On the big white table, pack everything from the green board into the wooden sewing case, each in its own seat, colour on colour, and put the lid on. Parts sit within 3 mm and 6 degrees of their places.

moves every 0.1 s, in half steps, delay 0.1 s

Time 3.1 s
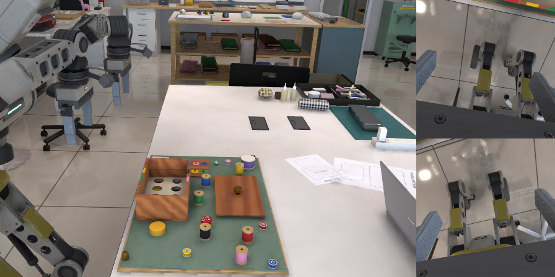C524 R426595468500600500497500400110e407554399 L437596540500600500498500400110e401553601

hold
R500494500 L500494500
R500480500e500482500 L500480500e500482500
R500464500e500464500 L500464500e500464500
R500458500e500456500 L500456500e500456500
R500462500e500460500 L500462500e500460500
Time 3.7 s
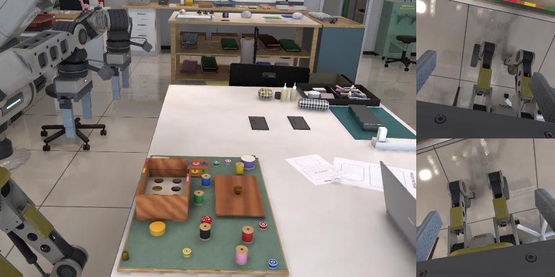C524 R426590468500600500497500400110e407550399 L437590540500600500498500400110e401549601

R500474500e500470500 L500474500e500470500
hold
L500500500
hold
hold
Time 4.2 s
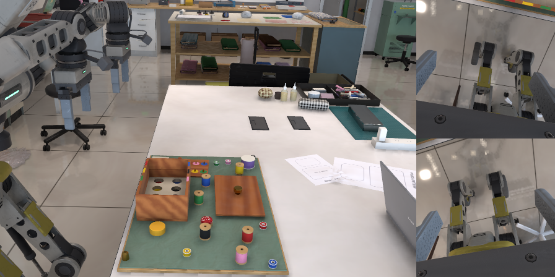C524 R426586468500600500497500400110e407544399 L437586540500600500498500400110e401543601

hold
B500500508
B500500523
R500500502 L500500502 B500500540
B500500554
R500500502 B500500562
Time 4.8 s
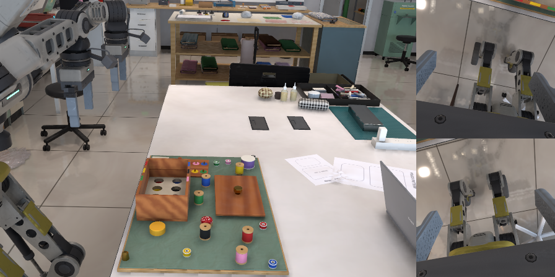C524 R428586473500600500504500400110e413544403 L434586545500600500504500400110e394543604

L498500502 B500500562
B500500556
B500500543
L501500498 B500500526
B503500509
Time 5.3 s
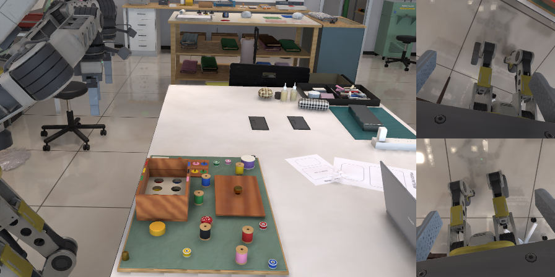C524 R431586491500600500524500403110e431544420 L421586563500600500525500403110e370543612

R501500498 L503500497 B513500500
B528500498
B542500499
B552500500
B555500500
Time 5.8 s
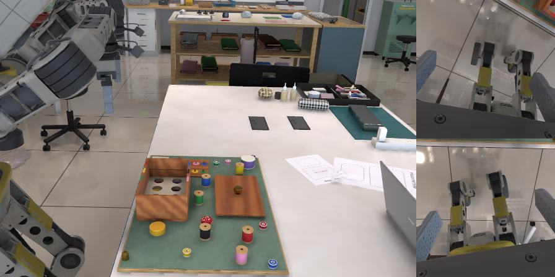C524 R441585495500600500526500403110e442544424 L431586566500600500526500403110e379543615

B551500500
B541500500
B527500500
B512500499
B501500490
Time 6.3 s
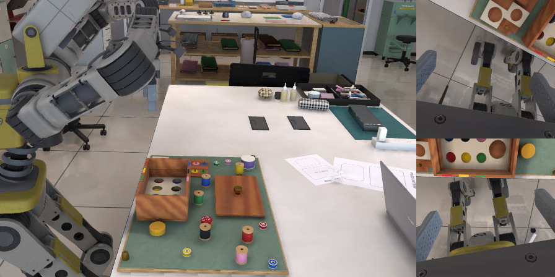C524 R465586501500600500526500403110e466544430 L455586573500600500526500403110e402543621

R496498499 B498500473
B499500455
R503500497 L503500497 B500500443
B500500440
B500500446
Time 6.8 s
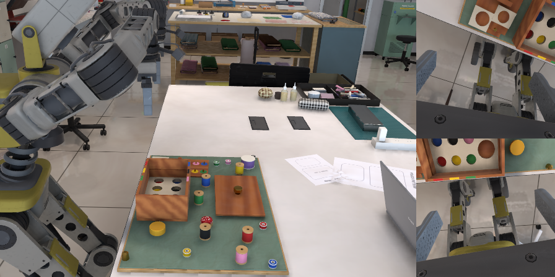C524 R464586491500600500514500401110e456544420 L462586563500600500514500401110e416543618

B500500458
B501500476
R500500502 L500500502
L499500504
hold
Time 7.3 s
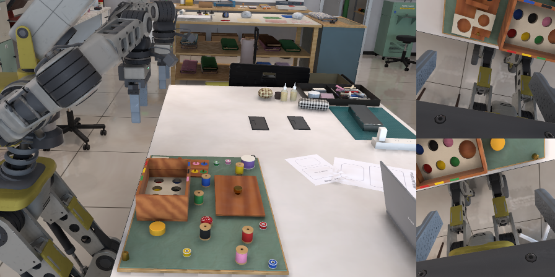C524 R461585480500600500501500400110e445544411 L469586552500600500501500400110e431543612

hold
hold
B500500501
B500500510
B500500522
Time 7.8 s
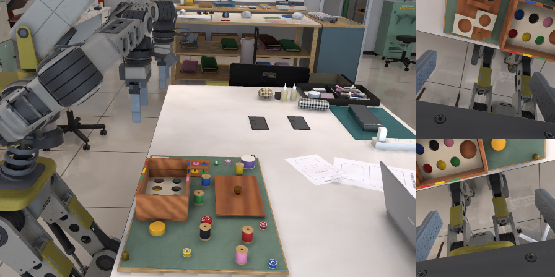C524 R462585481500600500502500400110e445544411 L469586553500600500502500400110e430543612

L500500502 B500500529
R500500502 B500500523
R500500500
L500500498
hold
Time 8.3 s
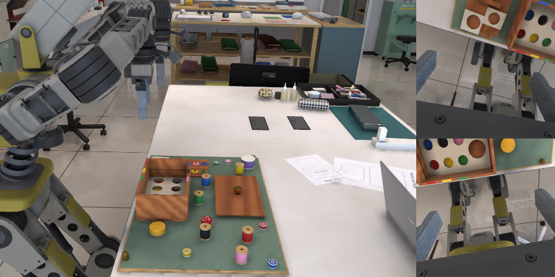C524 R463585486500600500509500400110e452544416 L465586559500600500509500400110e422543616

hold
hold
R509516504500504500460 L500512510500504500500
R520532510500508500460 L497524524500508500500
R529550516500510500460 L496538538500512500500
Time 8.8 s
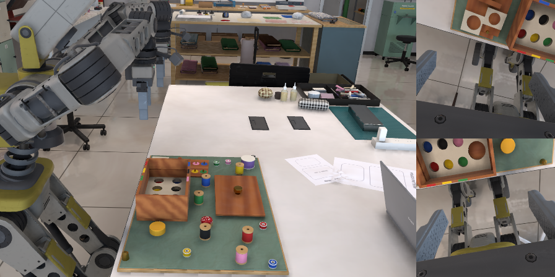C524 R464588487500600500507500400080e452544416 L465588560500600500507500400110e422544616

R537562520500512500476 L497548546500516500500
R544574523500516500500 L497558554500518500500
R552582527500518500500e529526528 L496564560500520500500
R554584527500520500500 L495566564500520500500
R552584527500520498500 L495566564500522500500
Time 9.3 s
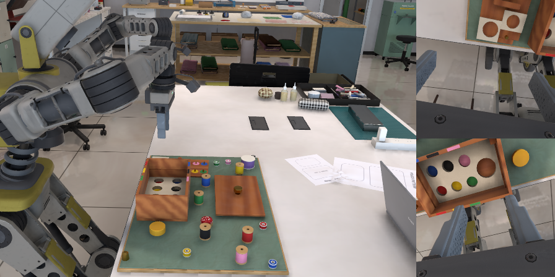C524 R476606493499600500493500400046e459551422 L464602574500600500491500400110e416555625

R552586527500518498500 L495566562500522500500
R552586527500518498500 L493564562500520500500
R552586527500520500500 L495556554502518500500
R552584527500520500500 L497546544502514500500
R550584527500518498500e519540545 L497532532500510500500
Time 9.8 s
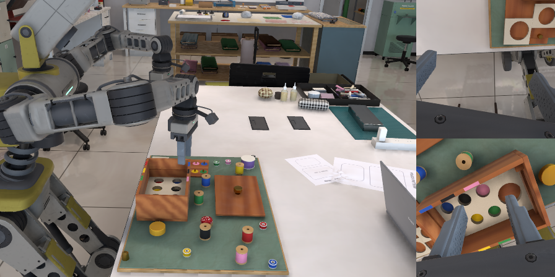C524 R490630500499600500475499403046e467562432 L463619590500600500472500404110e406568633

R544582523500516498500 L497522522500506500500
R535572518502512498500 L498510510
R524558511502508500500 L500504502500502500500
R515540507500504500500
R507526506500502498500
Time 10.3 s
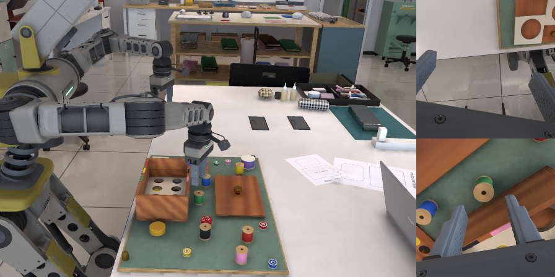C524 R499649505499600500464500407046e471573441 L462623594500600500468500405110e402571634

R504514503500502498500
hold
hold
hold
R498518500
R494538499
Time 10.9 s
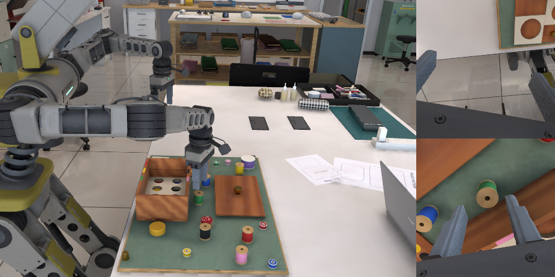C524 R500651506500600500463500407046e471575443 L462623594500600500468500405110e402571634

R494550499
R498546500
R500536500
R500524500
hold
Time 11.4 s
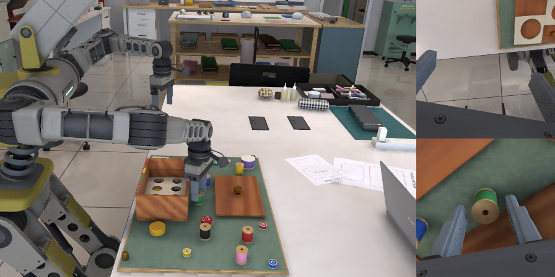C524 R499662505500600500463500407046e471581444 L462623594500600500468500405110e402571634

hold
R500500500500500500479
hold
hold
R500500500500500500494
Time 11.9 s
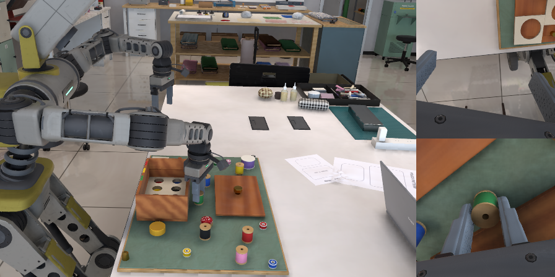C524 R499664505500600500463500407029e471582444 L462623594500600500468500405110e402571634

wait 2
R500480500
R500458500
R502436500
R500422500
R494412501500506500500e494448489
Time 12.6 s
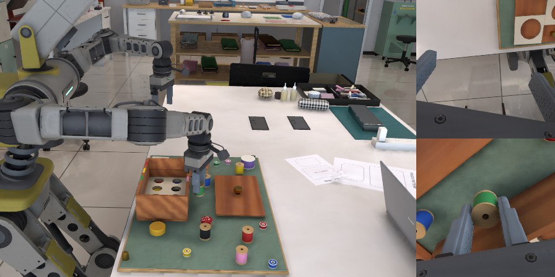C524 R499654505500600500463500407029e471578443 L462623594500600500468500405110e402571634

R486414499500516502500e492448488
R474444499500526502500e492460488
R465480499500534500500
R464498499500538500500
R464500499500538500500
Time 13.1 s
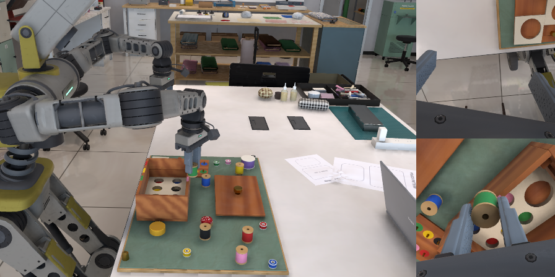C524 R493639505500600500444500417029e469567439 L462623594500600500468500405110e402571634

R463502501500538500500
R463502501500538500500
R464500499500538502500
R464500499500538502500
R462502498500538500500
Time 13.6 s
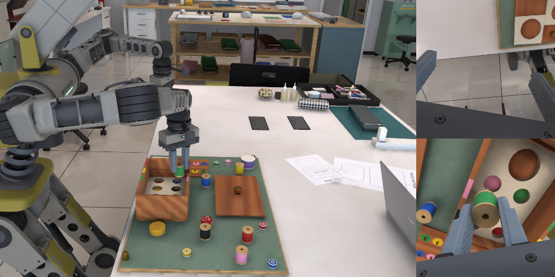C524 R483639505500600500419500442029e469564437 L462623594500600500468500405110e402571634

R462502498500540500500
R464500499500540500500
R464500499500538500500
R463500501500536500500e496484501
R465500501500536500500e495484503 Le498490502
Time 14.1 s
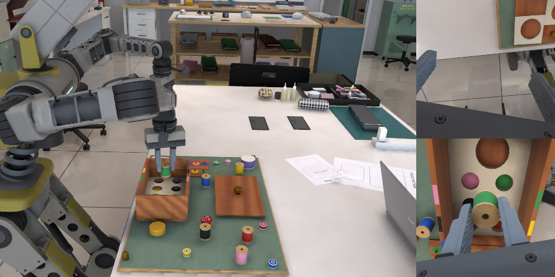C524 R473639504500600500403500474029e468562436 L462623594500600500468500405110e402571634

R471500500500530500500e498488502
R478502499500524500500
R484502499500518502500
R488500500500512502500
hold
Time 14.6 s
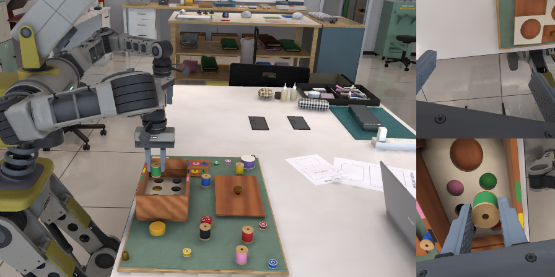C524 R466640504500600500400500497029e467559437 L462623594500600500468500405110e402570634

hold
hold
R500520500500500498500
R498544500
R498564502
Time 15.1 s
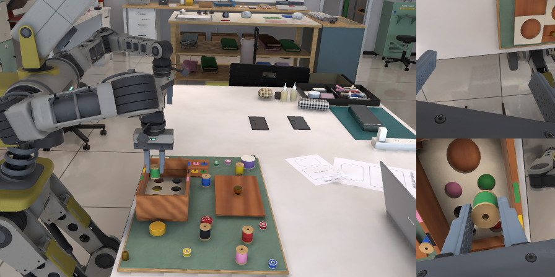C524 R466642504500600500400500499029e467559437 L462623594500600500468500405110e402570634

R500572502
R500566500
R500550500
R500532500
R500518500
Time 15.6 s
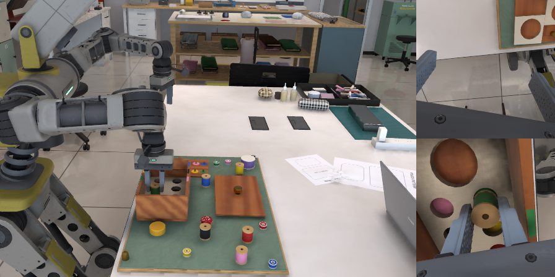C524 R466658505500600500400500499029e470569441 L462623594500600500468500405110e402570634

R500508500
hold
hold
R500504500
R500510500e501502506
R500510500e501502506
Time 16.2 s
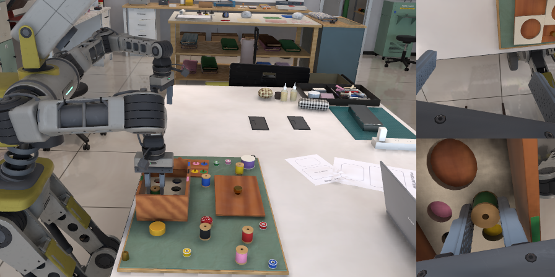C524 R466660505500600500400500499029e470571441 L462623594500600500468500405110e402570634

R500504500500500500510e500496500
R500502500500500500505
R500496500
R500480500
R500462500
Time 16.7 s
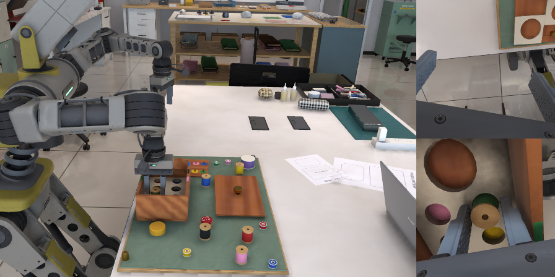C524 R466661505500600500400500499034e470570442 L462623594500600500468500405110e402570634

R500440500
R503426496
R513422484
R529430467
R550460447
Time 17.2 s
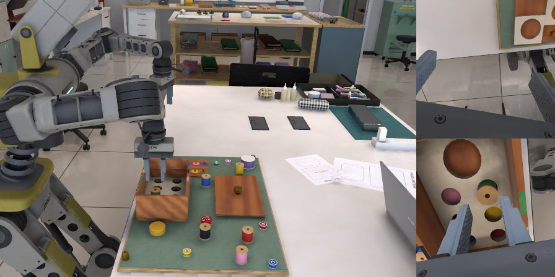C524 R467645503501600500400501498034e468562437 L462623594500600500468500405110e402570634

R567492432
R573510423
R574512421500500500512e481512445
R573516423
R573522425
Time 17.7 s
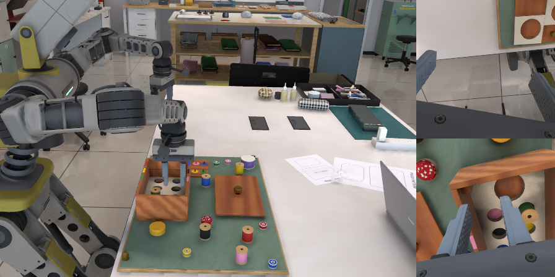C524 R484642486500600500400500498045e463562421 L462623594500600500468500405110e402570634

R566534428
R560540435
R550542447
R539538459
R526526473
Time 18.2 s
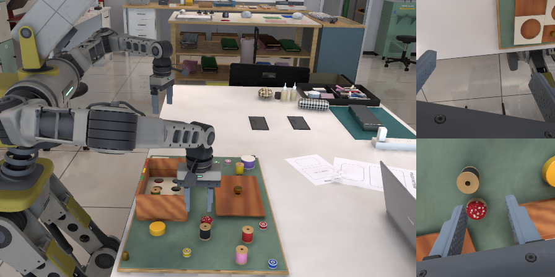C524 R501651468500600500400500498046e461569413 L462623594500600500468500405110e402570634

R518516483
R508508491
hold
hold
hold
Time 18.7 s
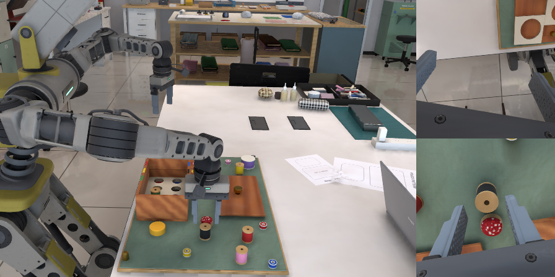C524 R505655463500600500400500498046e461572413 L462623594500600500468500405110e402570634

R500512502
R499528504
R500536502
R500534502
R500526500e506506509
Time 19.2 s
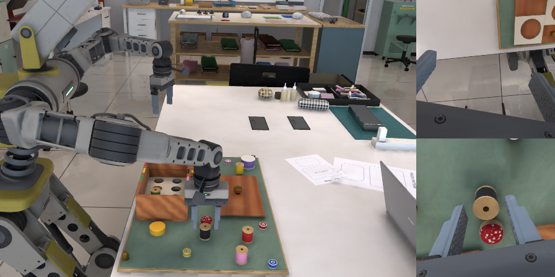C524 R505660464500600500400500499046e462575414 L462623594500600500468500405110e402570634

R500518500
hold
L500500500
hold
R500500500500500500479
hold
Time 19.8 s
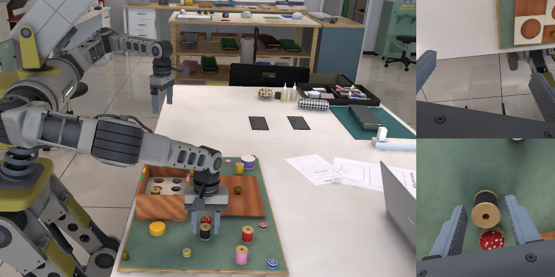C524 R505664464500600500400500499046e462576415 L462623594500600500468500405110e402570634

hold
hold
hold
R500500500500500500493
R500500500500500500504
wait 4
R500482502
R497464505
R493448515
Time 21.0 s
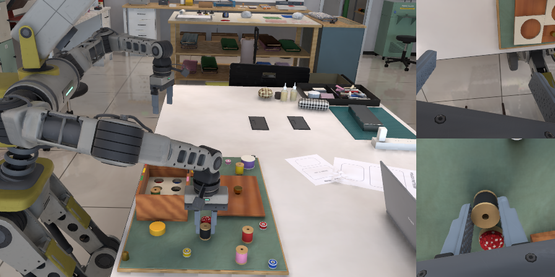C524 R505662464500600500400500498029e462575415 L462623594500600500468500405110e402570634

R488438526
R481430541
R475428554
R473432562
R470442567
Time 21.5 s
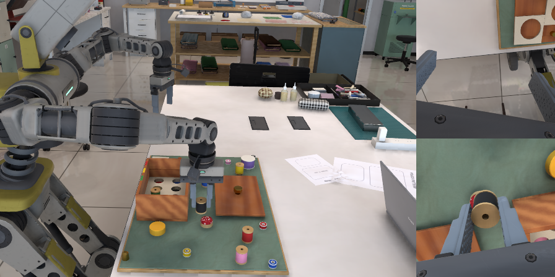C524 R501646472501600500400501499029e462567416 L462623594500600500468500405110e402570634

R466468577e515474548
R462492584
R461504588
R459506590
R461506588
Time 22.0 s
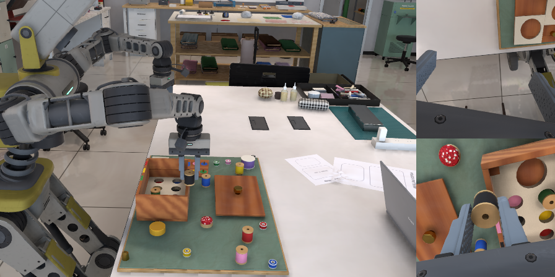C524 R491638493500600500400500498029e466561429 L462623594500600500468500405110e402570634

R465504583
R469504569
R474504556
R482502539
R488500526e499492524
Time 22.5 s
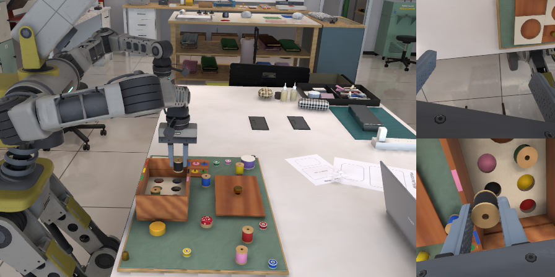C524 R482639513500600500400500499029e469562446 L462623594500600500468500405110e402570634

R496500511e500494512
hold
hold
R500500500
R500504500
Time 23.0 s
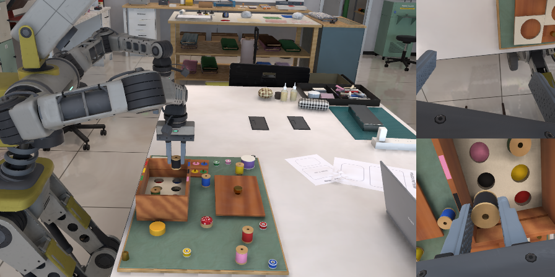C524 R481639517500600500400500499029e469561449 L462623594500600500468500405110e402570634

R500522500
R500542500
R500562500
R500572500
R498566500
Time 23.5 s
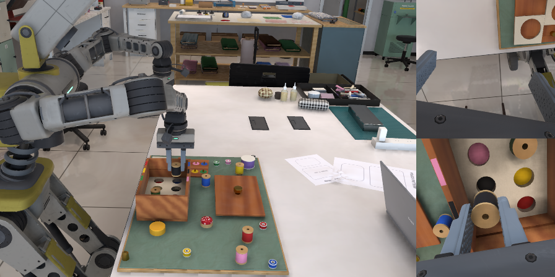C524 R481648517500600500400500499029e470566451 L462623594500600500468500405110e402570634

R500550500
R500532500
R500520500
hold
hold
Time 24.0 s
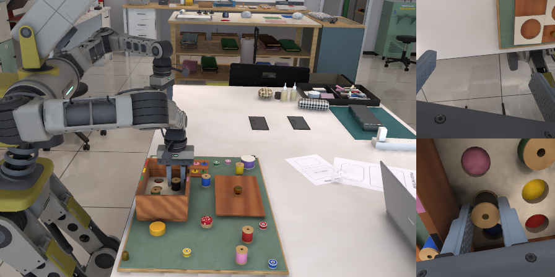C524 R481660517500600500400500499029e471573453 L462623594500600500468500405110e402570634

hold
R500504500
R500510500
R500510500
R500504500500500500510
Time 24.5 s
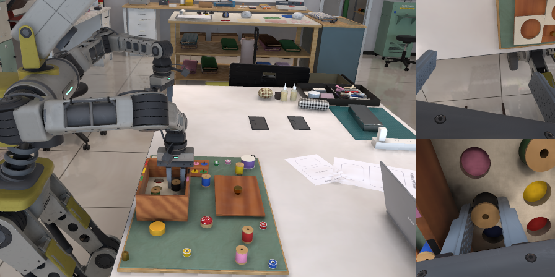C524 R481662517500600500400500498029e471574453 L462623594500600500468500405110e402570634

R500500500500500500505
R500498500
R500482500
R500460498
R500438498
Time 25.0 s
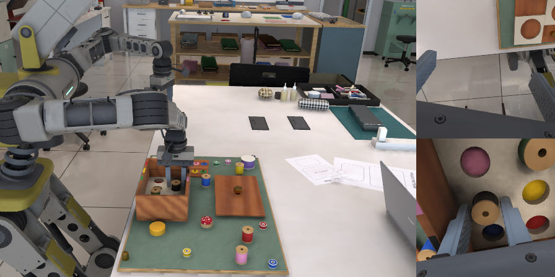C524 R481659517500600500400500499034e471573453 L462623594500600500468500405110e402570634

R500424500
R502408498e489444485
R508406491
R532444466
R557492440
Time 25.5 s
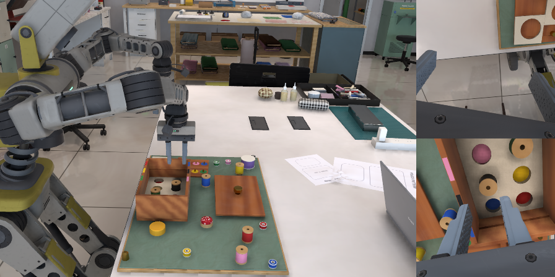C524 R482637515501600500400501498034e469561448 L462623594500600500468500405110e402570634

R573520425
R573528423500500500512
R573528425
R573528425
R573528423
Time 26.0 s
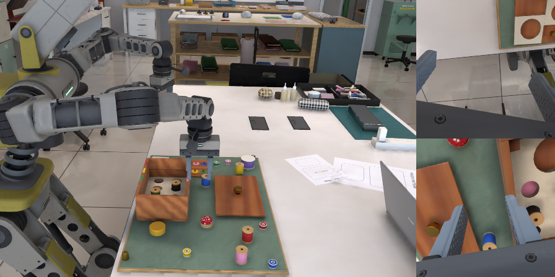C524 R501642496500600501400500498046e468566435 L462623594500600500468500405110e402570634

R573528423
R573526425
R570526427
R570526427
R568526430
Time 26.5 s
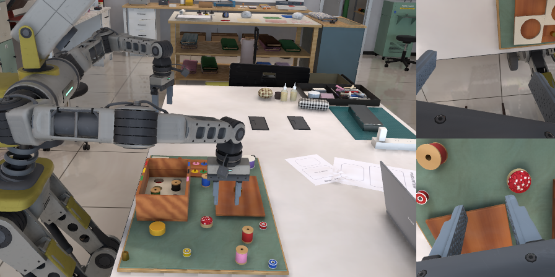C524 R520650475500600500400500499046e468574430 L462623594500600500468500405110e402570634

R557522442
R544516454
R531510468
R521508480
R510504492
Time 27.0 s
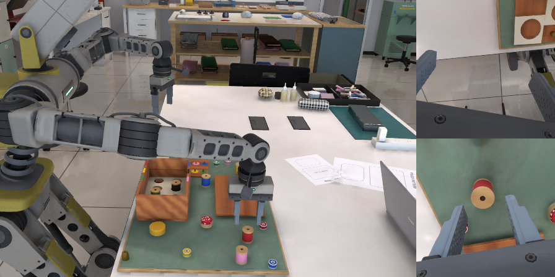C524 R533655462500600500400500498046e469581432 L462623594500600500468500405110e402570634

hold
R500500500
hold
R500502500
R498514500
R498528502
R498534502
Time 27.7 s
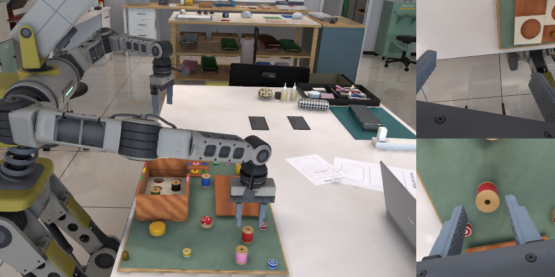C524 R534656461500600500400500498046e469582433 L462623594500600500468500405110e402570634

R500534500
R500526500
R500516500
R500506500
hold
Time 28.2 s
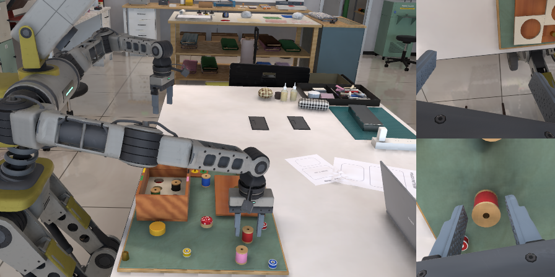C524 R533663462500600500400500498046e470587435 L462623594500600500468500405110e402570634

R500502500500500502479
hold
hold
R500500500500500500493
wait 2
R495482503500500500504
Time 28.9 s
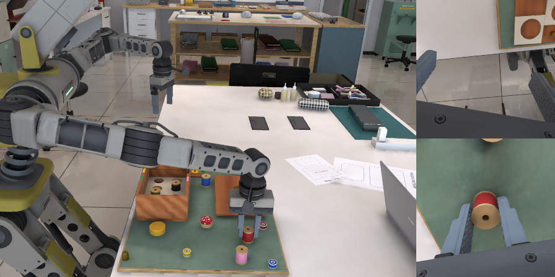C524 R533664462500600500400500498029e470587436 L462623594500600500468500405110e402570634

R490464508
R477454522e498456479
R459456541
R443458558
R433462566
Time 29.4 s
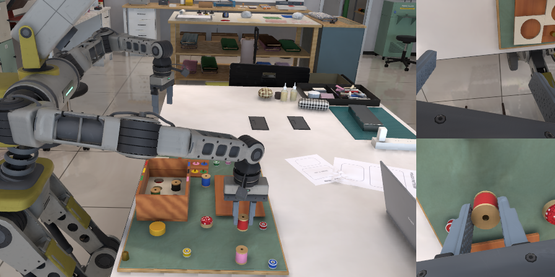C524 R528655466500600500400500498029e469579431 L462623594500600500468500405110e402570634

R429464569
R428464571
R428464573500500500500
R428464573
R428466571
